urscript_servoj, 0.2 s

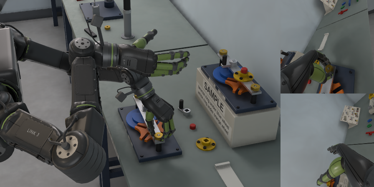R joints 103 61 -69 137 -147 93 -5, 489 -225 482, 90 44 4, 43 -87 -21, 96, tips 15 -12 123, 21 106 124, 4 106 125, -13 107 122, -28 104 102. L joints 58 8 -59 88 44 -75 16, 511 -87 82, 1 1 -100, -67 74 0, 21, tips 18 -27 124, 23 -64 125, 5 -62 125, -10 -42 56, -22 -42 51. Torso joints 409. Base. Camera 143 -1241 1027, 22 81 -54, 96 -26 -1
servoj([1.7902, 1.0569, -1.2035, 2.3855, -2.5601, 1.6280, -0.0907]) # right
rq_move(0) # right
set_thumb([0.015, -0.012, 0.123]) # right
set_index([0.021, 0.106, 0.124]) # right
set_middle([0.004, 0.106, 0.125]) # right
set_ring([-0.013, 0.107, 0.122]) # right
set_little([-0.028, 0.104, 0.102]) # right
servoj([1.0079, 0.1356, -1.0352, 1.5324, 0.7627, -1.3067, 0.2841]) # left
rq_move(199) # left
set_thumb([0.018, -0.027, 0.124]) # left
set_index([0.023, -0.064, 0.125]) # left
set_middle([0.005, -0.062, 0.125]) # left
set_ring([-0.010, -0.042, 0.056]) # left
set_little([-0.022, -0.042, 0.051]) # left
set_torso([0.409])
set_base([0.000, 0.000, 0.0000])

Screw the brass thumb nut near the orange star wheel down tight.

servoj([1.7905, 1.0579, -1.2031, 2.3865, -2.5596, 1.6281, -0.0906]) # right
servoj([1.0170, 0.1479, -1.0285, 1.5086, 0.8576, -1.2691, 0.1376]) # left
rq_move(240) # left
set_thumb([0.016, -0.058, 0.112]) # left
set_index([0.021, -0.047, 0.118]) # left
set_middle([0.005, -0.048, 0.118]) # left
set_ring([-0.010, -0.043, 0.056]) # left
set_little([-0.021, -0.041, 0.051]) # left
set_base([0.000, 0.000, -0.0002])
